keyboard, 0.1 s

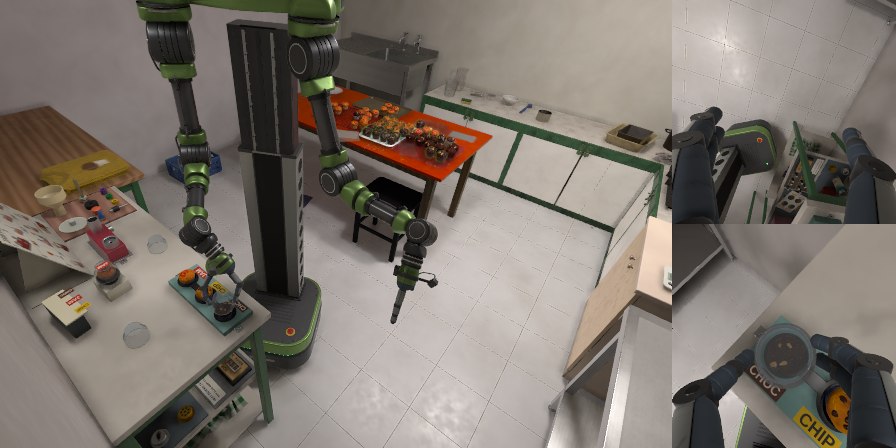R -321 924 726, 6 85 -52, -99 0 -11, 62, tips 0 -40 145, 12 37 147, -12 40 146. L 249 854 685, 1 100 -3, -45 -2 -89, 126, tips 0 75 145, 12 -74 147, -12 -74 147. Base. Camera 1022, 3 63 78, 100 -5 0

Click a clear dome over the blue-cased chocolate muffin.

R> f8 x14
